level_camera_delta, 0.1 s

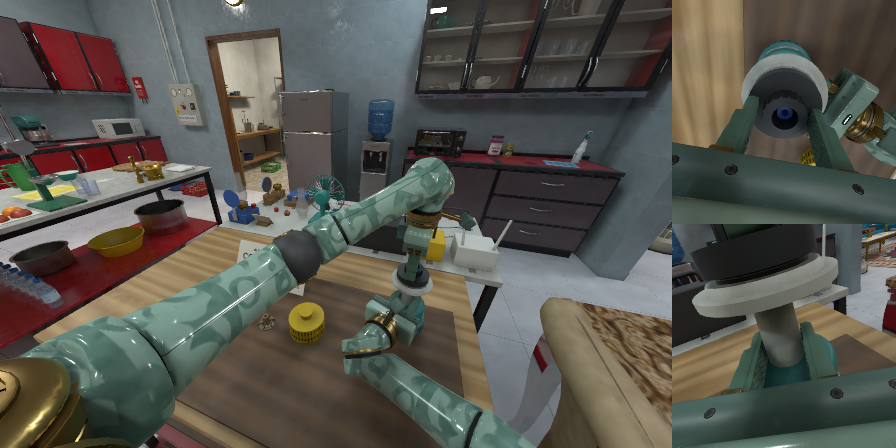R 187 435 421, 65 6 76, 76 0 -65, 33. L 182 339 418, 1 100 0, -45 0 -89, 51. Base. Head 35 28. Camera 529, 0 47 88, 100 0 0

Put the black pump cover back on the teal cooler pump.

R501504500499500501490 L501499501499474500507 B500500500 E500501
